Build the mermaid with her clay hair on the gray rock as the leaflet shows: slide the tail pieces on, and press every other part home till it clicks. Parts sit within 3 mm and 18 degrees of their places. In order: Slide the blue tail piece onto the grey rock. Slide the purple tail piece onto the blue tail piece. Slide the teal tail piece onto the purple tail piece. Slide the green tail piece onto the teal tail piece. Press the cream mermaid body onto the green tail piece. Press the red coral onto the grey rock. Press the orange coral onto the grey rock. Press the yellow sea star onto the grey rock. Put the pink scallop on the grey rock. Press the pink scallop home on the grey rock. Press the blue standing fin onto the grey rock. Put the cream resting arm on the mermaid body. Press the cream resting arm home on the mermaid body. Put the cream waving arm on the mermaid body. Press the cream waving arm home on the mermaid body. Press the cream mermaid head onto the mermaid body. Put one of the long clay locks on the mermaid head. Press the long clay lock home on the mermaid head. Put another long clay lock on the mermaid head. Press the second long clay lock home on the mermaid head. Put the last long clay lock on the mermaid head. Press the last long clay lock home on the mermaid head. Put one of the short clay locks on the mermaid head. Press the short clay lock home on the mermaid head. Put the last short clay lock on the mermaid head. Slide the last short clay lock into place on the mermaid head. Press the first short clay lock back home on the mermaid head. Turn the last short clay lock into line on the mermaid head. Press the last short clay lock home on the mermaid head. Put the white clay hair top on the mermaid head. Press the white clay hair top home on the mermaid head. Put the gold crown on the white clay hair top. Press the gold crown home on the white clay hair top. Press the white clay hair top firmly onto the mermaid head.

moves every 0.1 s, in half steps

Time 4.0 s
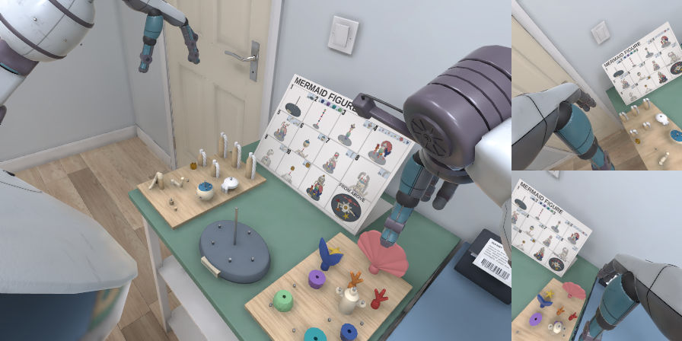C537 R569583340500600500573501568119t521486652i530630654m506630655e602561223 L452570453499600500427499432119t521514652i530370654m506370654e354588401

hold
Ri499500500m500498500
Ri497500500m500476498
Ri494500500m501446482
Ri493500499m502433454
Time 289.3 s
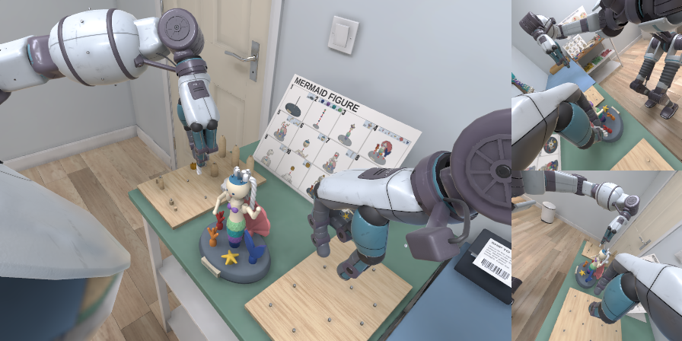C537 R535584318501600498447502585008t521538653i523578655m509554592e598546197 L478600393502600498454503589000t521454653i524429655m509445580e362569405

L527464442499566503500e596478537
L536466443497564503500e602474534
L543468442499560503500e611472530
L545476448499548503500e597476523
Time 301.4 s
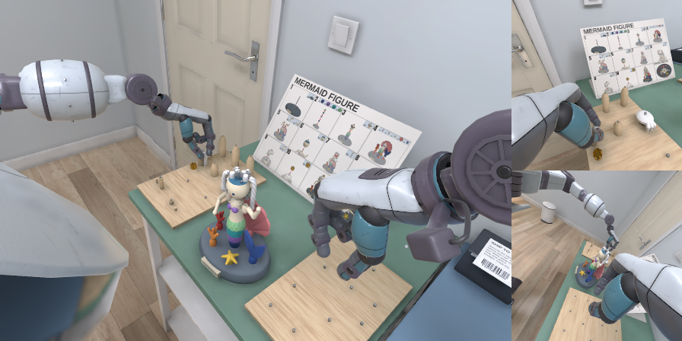C537 R535584318501600498447502585008t521538653i523578655m509554592e597546197 L472636450530591471423505436000t521455653i524429655m508446591e338578391

L499488498m500500496
L500472496i501509497m500500496
L505458481500502500500m500500496
L510448463t502490497m500500496
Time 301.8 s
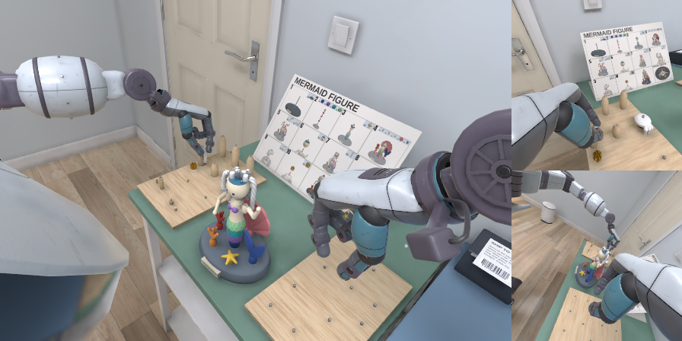C537 R535584318501600498447502585008t521538653i523578655m509554592e597546197 L472632448530591471423505436000t521454653i524429655m509446586e337578390

L516436445500504500500m500500496
L521426437500506500500m500500496
L523418431500506500500i502510497m500500496
L525418431500508500500
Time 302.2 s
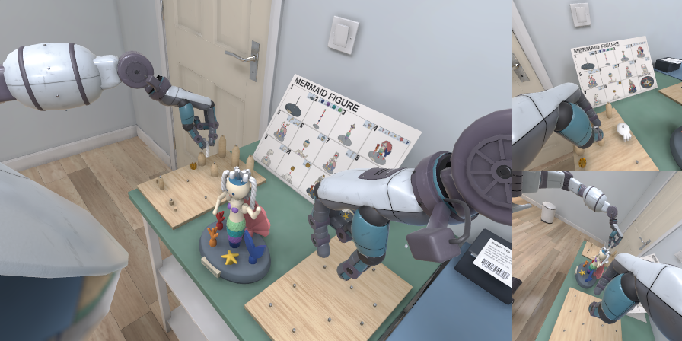C537 R535584318501600498447502585008t521538653i523578655m509554592e597546197 L476617436529591471421506439000t521454653i524429655m509446581e335576389

L527420427499508498500m500499498
L531422426499510498500
L531422426500510500500
L533424425498510501500
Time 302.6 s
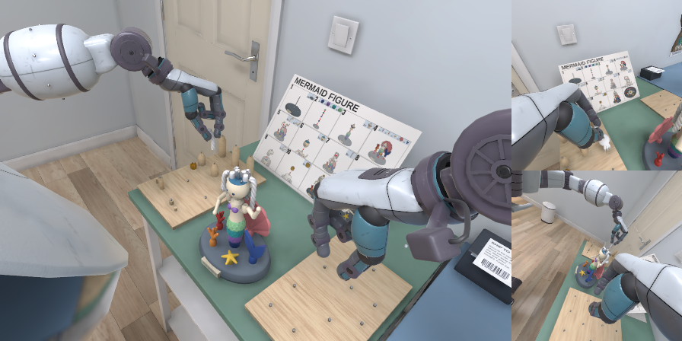C537 R535584318501600498447502585008t521538653i523578655m509554592e597546197 L482600421528591469418507444000t521454653i525429655m509445579e337575390

L537428423498510501500
Re498500501 L538432421499512498500e532484523
L539434420499512498500e535482522
L540432411499512498500e542478526
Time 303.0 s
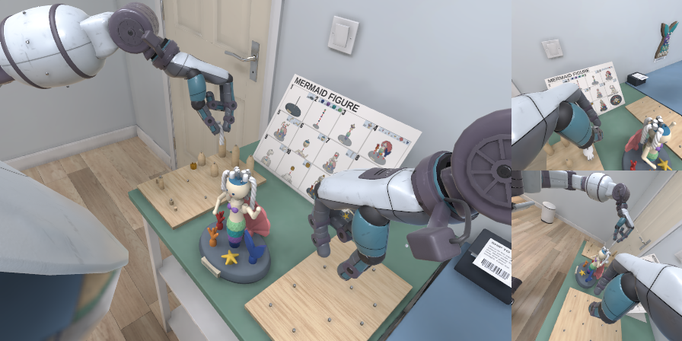C537 R535584318501600498447502585008t521538653i523578655m509554592e598546197 L489586405526591467414507450000t521454653i525429655m509445579e343573395

L543440407498510501500e545476529
L542450410498510501500
L546460409499510498500
L547472406499510498500
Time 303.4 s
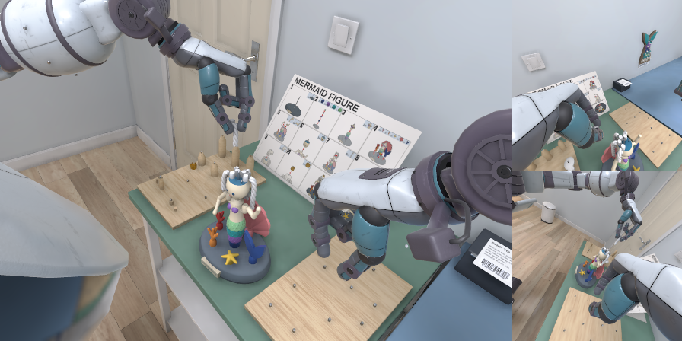C537 R535584318501600498447502585008t521538653i523578655m509554592e598546197 L498575385524591466411507456000t521454653i525429655m509445579e353568401

L544490400499508498500
L541512402500508500500t504490497i501509497m500499499e546478521
L529542420500508500500e532492514
L514564442e511508506
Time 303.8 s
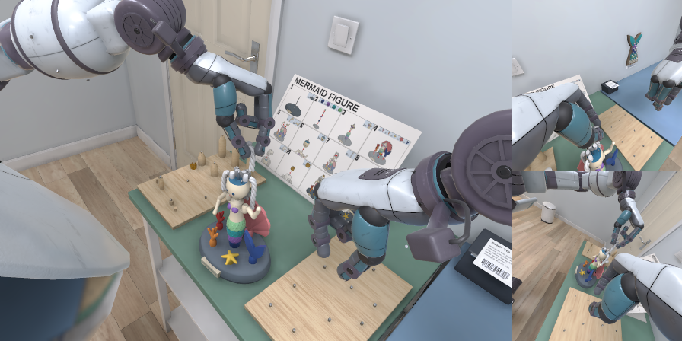C537 R535584318501600498447502585008t521538653i523578655m509554592e598546197 L506577366522591465408507461000t522454653i525429655m509444578e363564405

L499570472497504499500
L489558496
L489538509499502498500
L492522508
